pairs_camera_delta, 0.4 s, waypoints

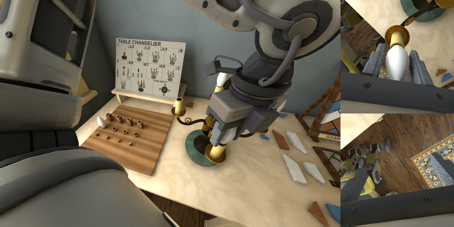R 439 151 -57, 0 72 69, 80 41 -43, 110. L 127 55 264, 0 72 70, 95 -22 23, 42. Base. Head 36 44. Camera 511, 0 -72 -69

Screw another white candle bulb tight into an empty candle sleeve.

R: position x=+0 y=+0 z=+0 | L: position x=+0 y=+0 z=+0 rotation rx=+0.0 ry=+8.7 rz=+8.9 grip=-14
